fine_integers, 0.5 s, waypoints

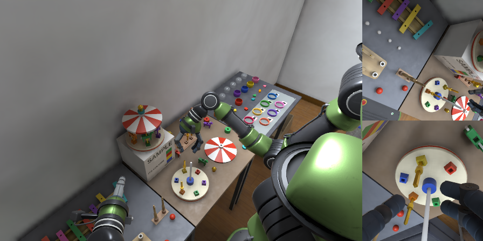R 516 -27 159, -14 27 -95, -60 -79 -14, 37, tips 0 -27 145, 12 27 146, -12 26 147. L 437 368 337, 52 -27 -81, 44 -73 52, 126, tips 0 75 145, 12 -74 147, -12 -74 147. Base. Camera 123 457 934, 48 -53 -70, -75 -67 0
51561,-2709,15882,-27663,8953,3250,3692,0,-2742,14511,1151,2686,14628,-1152,2634,14667,43697,36805,33739,25035,8111,5915,12610,0,7517,14544,1152,-7407,14654,-1151,-7408,14654,0,0,0

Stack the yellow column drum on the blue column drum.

59037,-15387,18598,-24100,12861,1558,3984,0,-2912,14510,1152,2731,14672,-1152,2807,14666,43679,36747,33682,25039,8127,5871,12610,0,7519,14542,1151,-7410,14652,-1152,-7410,14652,41,34,2
